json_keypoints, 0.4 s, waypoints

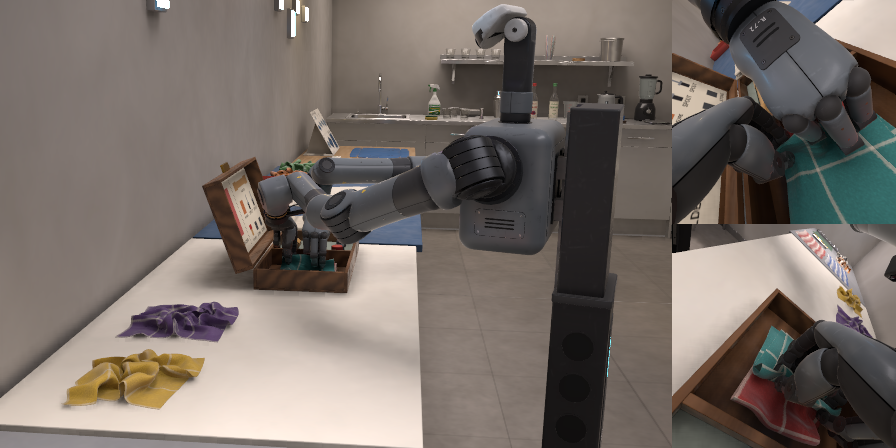R 557 -178 890, 1 0 -100, -29 96 0, 0, tips 16 42 121, 24 56 124, 6 56 124, -14 43 57. L 636 -155 894, -1 -1 -100, -29 96 -1, 0, tips 18 -41 121, 24 -58 124, 6 -57 124, -14 -43 57. Base. Camera -207 1616 1415, 36 -91 -21, -93 -37 1
{"right": {"points": [556.0, -178.0, 1009.9, 559.9, -187.2, 889.9, 554.0, -168.1, 889.9], "thumb": [15.8, 41.6, 121.4], "index": [24.3, 56.4, 124.1], "middle": [5.6, 56.2, 123.9], "ring": [-13.6, 43.0, 56.6]}, "left": {"points": [637.8, -153.7, 1013.9, 633.3, -145.4, 893.8, 639.1, -164.6, 894.0], "thumb": [18.1, -41.4, 121.1], "index": [24.5, -57.6, 124.1], "middle": [5.6, -56.5, 123.5], "ring": [-13.5, -42.6, 56.6]}, "base": [0.0, 0.0, 0.000]}

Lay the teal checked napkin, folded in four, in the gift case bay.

{"right": {"points": [557.1, -178.4, 1009.5, 560.0, -187.8, 889.5, 554.1, -168.7, 889.5], "thumb": [19.7, 60.6, 113.1], "index": [23.5, 45.4, 120.0], "middle": [5.6, 46.1, 118.6], "ring": [-13.4, 43.0, 56.5]}, "left": {"points": [637.0, -154.9, 1013.8, 633.4, -146.0, 893.8, 639.1, -165.2, 893.9], "thumb": [20.1, -59.6, 113.0], "index": [23.5, -45.6, 119.2], "middle": [5.6, -47.3, 119.3], "ring": [-13.3, -42.4, 57.4]}}
